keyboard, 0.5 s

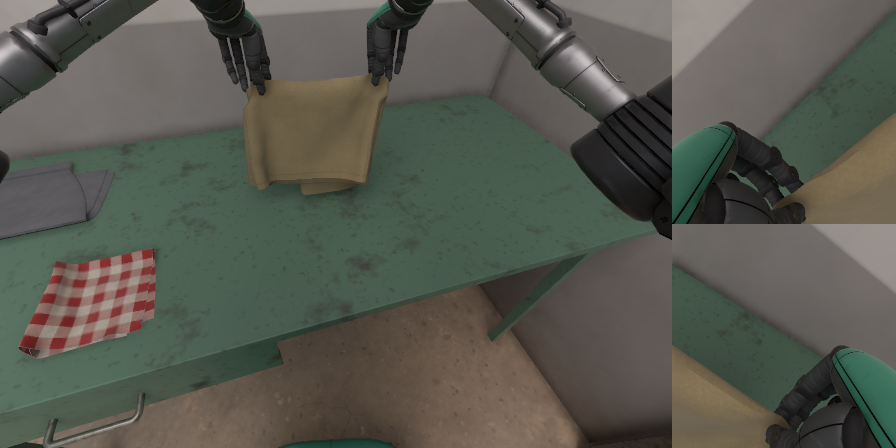R 76 229 579, -4 100 0, -18 -1 98, 0, tips 16 42 123, 16 58 126, 4 54 124, -12 49 122, -28 50 109. L -138 231 546, 4 100 0, 8 0 -100, 2, tips 18 -39 124, 26 -56 126, 4 -56 126, -13 -48 122, -27 -51 109. Base. Head -3 42. Camera 1312, 0 75 67, 100 -1 0

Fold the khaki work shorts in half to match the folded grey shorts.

L> a1 x2
